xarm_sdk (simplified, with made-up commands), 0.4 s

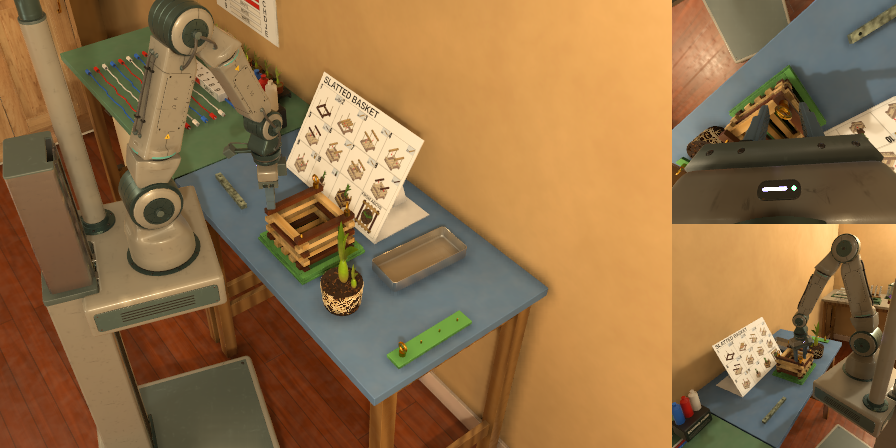R 341 109 151, 0 0 -100, 25 97 0, 42. Base. Camera 54 -1263 1298, 24 71 -66, 94 -33 -2
arm.set_servo_cartesian([340.7, 108.7, 150.8, -179.8, 0.2, 165.6])
arm.set_gripper_position(328)
base.move(0.0, 0.0, 0.0)

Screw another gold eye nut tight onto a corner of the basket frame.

arm.set_servo_cartesian([340.7, 108.7, 150.5, -179.9, 0.2, 188.4])
arm.set_gripper_position(2)
base.move(-0.1, 0.0, 0.0)
